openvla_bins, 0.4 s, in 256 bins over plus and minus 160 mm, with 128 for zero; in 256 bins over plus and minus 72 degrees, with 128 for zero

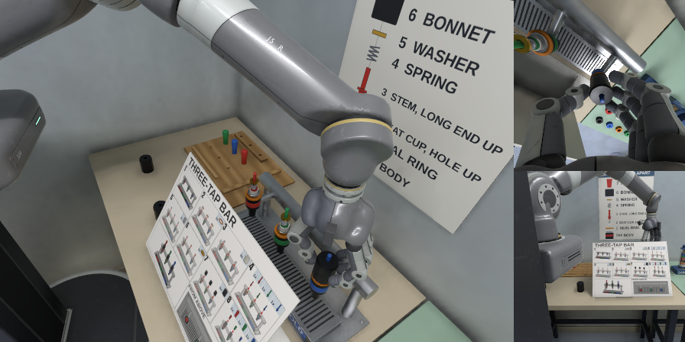R 129 167 566, 0 78 62, 91 25 -32, 36, tips 0 -28 175, 30 24 176, 0 32 178, -30 23 177. Camera 703, 6 -76 -65

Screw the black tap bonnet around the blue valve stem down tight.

128 128 129 125 173 166 35 128 128 128 128 127 128 128 126 128 128 127 128
